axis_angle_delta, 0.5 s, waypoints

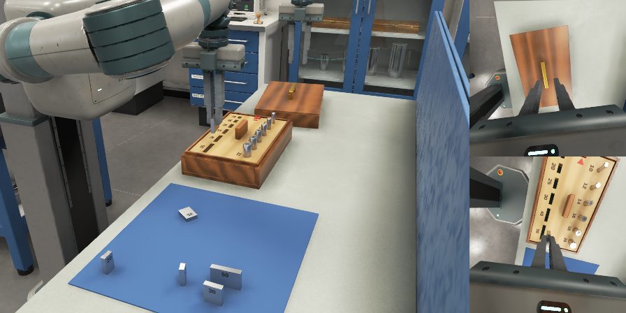R 441 -66 130, 0 -1 -100, 100 10 0, 8. L 531 403 164, 0 0 -100, 99 11 0, 32. Base. Camera 788 -891 484, -30 84 -45, 94 34 0

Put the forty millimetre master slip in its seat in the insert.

right position: -1.4 5.3 -3.7; rotation: 0.08 0.02 -1.00 6.8; gripper: 0.0
left position: 0.0 0.0 0.0
base: 0.0 0.0 0.0
